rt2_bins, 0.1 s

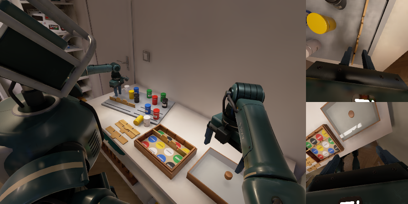R 475 -249 1117, 0 0 -100, 0 -100 0, 110. L 391 598 936, 0 -2 -100, -84 -54 1, 32. Base. Camera 127 -414 1500, 42 74 -53, 88 -48 2

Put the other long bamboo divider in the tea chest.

0 128 128 128 128 128 128 0 128 129 127 128 127 128 182 128 128 128
